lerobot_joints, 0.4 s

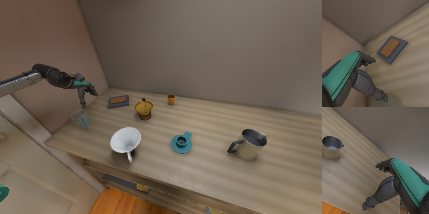R joints 54 132 -46 129 112 -43 8, 364 -432 232, 0 0 -100, 100 0 0, 96, tips 15 -12 123, 21 106 124, 4 106 125, -13 107 122, -28 104 102. L joints 81 87 -75 89 80 -52 14, 527 532 124, 0 0 -100, -99 -16 0, 96, tips 15 10 124, 21 -99 126, 4 -103 125, -12 -104 122, -28 -101 104. Torso joints 238. Base. Head 15 33. Camera 144 24 479, 73 23 -64, 26 -96 -4
{"right_j1.pos": 53.7, "right_j2.pos": 131.6, "right_j3.pos": -45.6, "right_j4.pos": 128.7, "right_j5.pos": 111.8, "right_j6.pos": -42.7, "right_j7.pos": 8.3, "right_grip.pos": 100, "right_thumb_x.pos": 14.9, "right_thumb_y.pos": -12.0, "right_thumb_z.pos": 123.1, "right_index_x.pos": 21.1, "right_index_y.pos": 105.6, "right_index_z.pos": 124.2, "right_middle_x.pos": 3.9, "right_middle_y.pos": 106.3, "right_middle_z.pos": 125.3, "right_ring_x.pos": -12.5, "right_ring_y.pos": 106.7, "right_ring_z.pos": 121.6, "right_little_x.pos": -28.2, "right_little_y.pos": 104.3, "right_little_z.pos": 102.2, "left_j1.pos": 81.2, "left_j2.pos": 86.8, "left_j3.pos": -75.4, "left_j4.pos": 88.9, "left_j5.pos": 80.3, "left_j6.pos": -52.3, "left_j7.pos": 14.4, "left_grip.pos": 100, "left_thumb_x.pos": 14.9, "left_thumb_y.pos": 9.6, "left_thumb_z.pos": 123.6, "left_index_x.pos": 20.5, "left_index_y.pos": -99.3, "left_index_z.pos": 126.2, "left_middle_x.pos": 4.2, "left_middle_y.pos": -103.1, "left_middle_z.pos": 125.4, "left_ring_x.pos": -12.4, "left_ring_y.pos": -103.7, "left_ring_z.pos": 121.7, "left_little_x.pos": -28.0, "left_little_y.pos": -101.1, "left_little_z.pos": 104.1, "t1.pos": 237.8, "forward.pos": 0.0, "left.pos": 0.0, "turn_left.pos": 0.0, "pan.pos": 15.5, "tilt.pos": 32.5}

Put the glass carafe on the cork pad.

{"right_j1.pos": 53.6, "right_j2.pos": 131.6, "right_j3.pos": -45.5, "right_j4.pos": 128.7, "right_j5.pos": 111.7, "right_j6.pos": -42.7, "right_j7.pos": 8.4, "right_grip.pos": 100, "right_thumb_x.pos": 14.9, "right_thumb_y.pos": -12.0, "right_thumb_z.pos": 123.1, "right_index_x.pos": 21.1, "right_index_y.pos": 105.6, "right_index_z.pos": 124.3, "right_middle_x.pos": 3.9, "right_middle_y.pos": 106.3, "right_middle_z.pos": 125.3, "right_ring_x.pos": -12.6, "right_ring_y.pos": 106.7, "right_ring_z.pos": 121.6, "right_little_x.pos": -28.2, "right_little_y.pos": 104.3, "right_little_z.pos": 102.2, "left_j1.pos": 78.8, "left_j2.pos": 98.9, "left_j3.pos": -76.3, "left_j4.pos": 94.3, "left_j5.pos": 95.7, "left_j6.pos": -48.7, "left_j7.pos": -4.7, "left_grip.pos": 100, "left_thumb_x.pos": 15.1, "left_thumb_y.pos": 9.6, "left_thumb_z.pos": 123.7, "left_index_x.pos": 20.6, "left_index_y.pos": -102.2, "left_index_z.pos": 125.6, "left_middle_x.pos": 4.3, "left_middle_y.pos": -102.4, "left_middle_z.pos": 125.6, "left_ring_x.pos": -12.4, "left_ring_y.pos": -103.0, "left_ring_z.pos": 121.6, "left_little_x.pos": -28.4, "left_little_y.pos": -102.3, "left_little_z.pos": 103.4, "t1.pos": 237.8, "forward.pos": 0.0, "left.pos": 0.2, "turn_left.pos": 0.0, "pan.pos": 15.5, "tilt.pos": 32.5}
